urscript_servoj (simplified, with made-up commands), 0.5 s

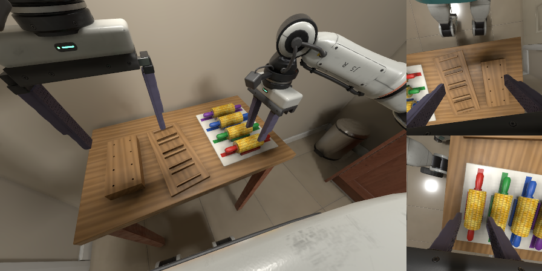R joints 80 59 -65 115 -87 107 -41, 403 -271 89, 0 0 -100, 99 12 0, 54. L joints 140 23 -111 103 134 -84 74, 368 76 222, 0 0 -100, -10 99 0, 128. Torso joints 276. Base. Head -16 49. Camera 145 -21 422, 64 -18 -75, -27 -96 0
right: servoj([1.3980, 1.0282, -1.1320, 2.0131, -1.5258, 1.8676, -0.7145])
right: rq_move(147)
left: servoj([2.4427, 0.4100, -1.9408, 1.7962, 2.3458, -1.4686, 1.2919])
left: rq_move(0)
set_torso([0.276])
set_base([0.000, 0.000, 0.0000])
set_head([-0.2716, 0.8479])

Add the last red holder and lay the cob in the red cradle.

right: servoj([1.8093, 1.0016, -1.3467, 1.9081, -1.2976, 1.9177, -0.7122])
right: rq_move(67)
left: servoj([2.4458, 0.4093, -1.9415, 1.7942, 2.3487, -1.4698, 1.2899])
set_torso([0.275])
set_base([0.000, 0.000, -0.0002])
